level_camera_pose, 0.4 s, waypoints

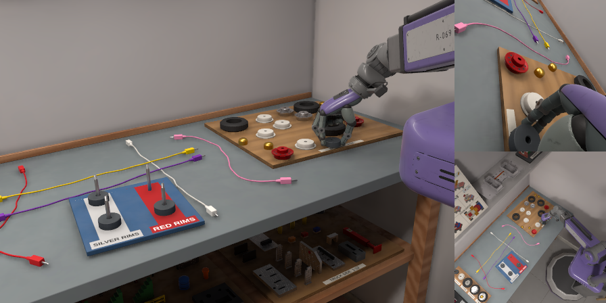R 257 419 1103, 0 100 0, -99 0 15, 33, tips 15 23 121, 24 71 123, 6 72 123, -8 30 73, -17 31 64. Base. Camera 447, -1 37 93, 100 3 0
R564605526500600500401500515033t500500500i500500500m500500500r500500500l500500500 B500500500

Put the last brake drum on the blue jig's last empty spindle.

R556592522500600500401500515019t501507498i500494499m499494498r500498494l500499495
